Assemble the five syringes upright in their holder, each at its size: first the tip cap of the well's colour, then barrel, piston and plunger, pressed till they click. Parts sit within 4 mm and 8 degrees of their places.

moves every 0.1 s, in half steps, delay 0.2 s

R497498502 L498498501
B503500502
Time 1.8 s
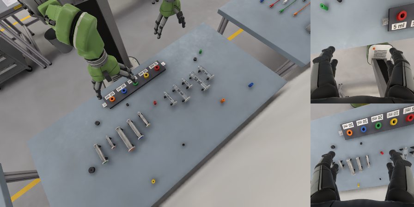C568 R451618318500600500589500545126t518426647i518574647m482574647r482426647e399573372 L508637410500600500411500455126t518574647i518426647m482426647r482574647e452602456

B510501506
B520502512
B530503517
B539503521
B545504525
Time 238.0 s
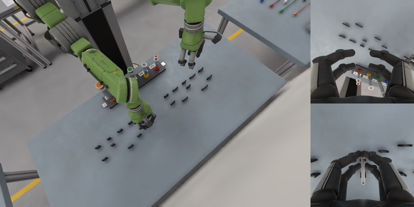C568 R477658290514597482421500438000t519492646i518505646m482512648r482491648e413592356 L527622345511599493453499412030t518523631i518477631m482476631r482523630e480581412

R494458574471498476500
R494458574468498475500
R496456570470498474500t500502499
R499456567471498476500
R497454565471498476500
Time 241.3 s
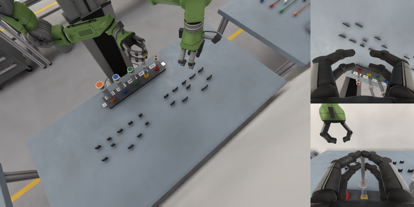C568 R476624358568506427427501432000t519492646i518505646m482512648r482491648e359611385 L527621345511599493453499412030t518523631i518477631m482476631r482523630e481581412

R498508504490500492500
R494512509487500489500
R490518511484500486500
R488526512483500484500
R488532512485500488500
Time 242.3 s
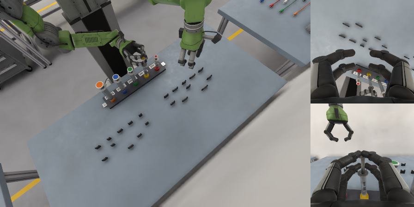C568 R473633360567485427427501432000t519492646i518505646m482512648r482491648e362615385 L527621345511599493453499412030t518523631i518477631m482476631r482523630e481581412

hold
Ri500497499
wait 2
Rm500508500r500493500
Rm500506499r500494499
Ri500496498m500506499r500494499
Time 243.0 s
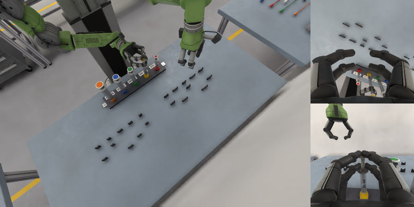C568 R473635360567485427427501432000t519492646i518505646m482512648r482491648e363615385 L527621345511599493453499412030t518523631i518477631m482476631r482523630e481581412

Rt500503499m500507499r500493499
Rm500509500r500492500
Rm500510500r500491500
Rm500508500r500490500
Rr500492500
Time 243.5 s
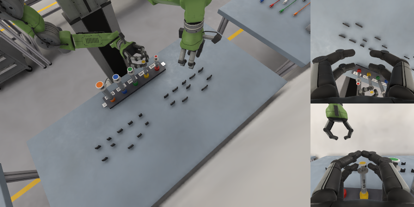C568 R473635360567485427427501432000t519492646i518505646m482522646r482481646e363615385 L527621345511599493453499412030t518523631i518477631m482476631r482523630e481581412

hold
hold
hold
R501510497
R502522496
R502522496
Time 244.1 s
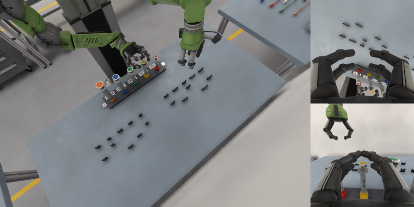C568 R473635360567485427427501432000t519492646i518505646m482529646r482471646e363615385 L527621345511599493453499412030t518523631i518477631m482476631r482523630e481581412

R500518500
R498518501
R499518503
R498520501
R496524500
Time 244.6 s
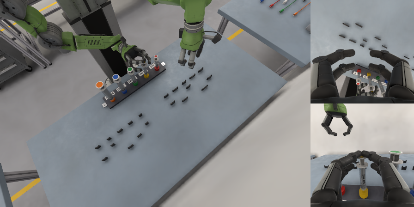C568 R474640359567484427427501432000t519492646i518505646m482530646r482471646e365616386 L527621345511599493453499412030t518523631i518477631m482476631r482523630e481581412

R495524499i500495498
R495518496
R494506494
R495490496
R496468498
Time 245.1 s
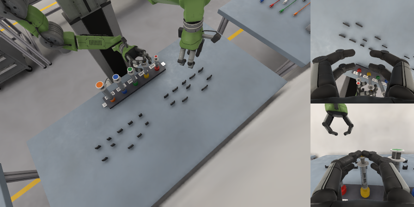C568 R474641360567483428427501432000t519492646i518506646m482530646r482471646e366617387 L527621346511599493453499412030t518523631i518477631m482476631r482523630e481581412

R498448501
R498446504
R496456505
R498474504
hold
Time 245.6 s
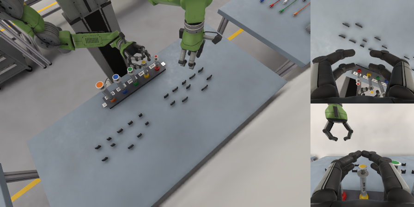C568 R474632359567485427427500432000t519492646i518505646m482530646r482471646e362615385 L527622345511599493453499412030t518523631i518477631m482476631r482523630e481581412

R500498500
hold
hold
hold
R497500502
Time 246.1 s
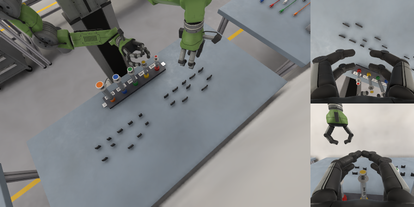C568 R474629359567485427427501432000t519492646i518505646m482530646r482471646e361615385 L527621345511599493453499412030t518523631i518477631m482476631r482523630e481581412

hold
hold
hold
R488496515t500487500i500516500m500492500r500508500
R473490528t500482500i500522500m500497500r500502500
